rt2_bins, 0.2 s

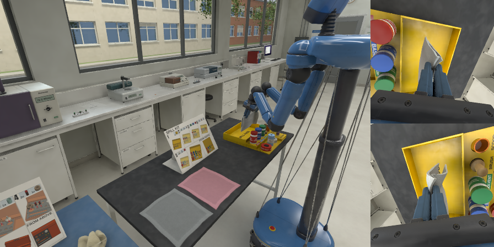R 467 -195 222, 29 0 -96, -96 0 -29, 7. L 466 -16 223, 29 0 -96, 96 0 29, 8. Base. Camera -240 1440 832, 63 -67 -39, -74 -68 -3

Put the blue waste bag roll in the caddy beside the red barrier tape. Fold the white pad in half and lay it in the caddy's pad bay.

0 127 128 127 128 129 128 242 127 128 127 128 129 128 240 128 128 128
